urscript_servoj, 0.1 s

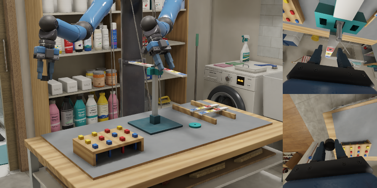R joints 38 57 50 0 -92 -51, 632 -642 282, 21 -16 -97, -20 96 -20, 33. L joints -36 59 44 -28 -79 50, 734 -131 306, 58 14 -80, -25 97 0, 48. Torso joints 825. Base. Camera 2213 -791 612, -91 33 -26, 35 94 0
servoj([0.6584, 0.9947, 0.8702, 0.0038, -1.6018, -0.8828]) # right
rq_move(166) # right
servoj([-0.6252, 1.0275, 0.7636, -0.4821, -1.3713, 0.8710]) # left
rq_move(124) # left
set_torso([0.825])
set_base([0.000, 0.000, 0.0000])

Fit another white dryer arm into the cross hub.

servoj([0.6584, 0.9937, 0.8729, 0.0038, -1.6033, -0.8828]) # right
rq_move(197) # right
servoj([-0.6223, 1.0244, 0.8130, -0.4736, -1.4074, 0.8391]) # left
set_base([0.000, 0.000, 0.0001])
